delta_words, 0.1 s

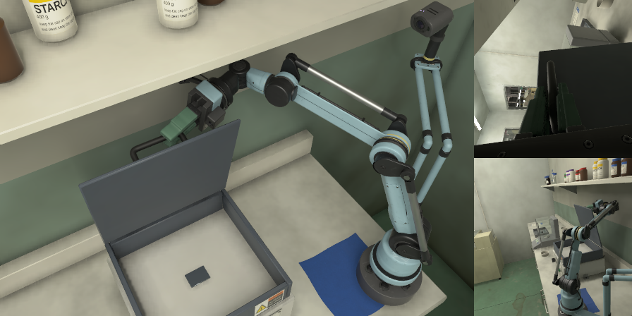R -130 595 585, -64 11 -76, -17 94 28, 16. Camera 1066, 0 75 66, 100 0 0

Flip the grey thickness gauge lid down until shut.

R right 9 down 3 near 14 tipaway 3 ccw 1 tipleft 1 close 16
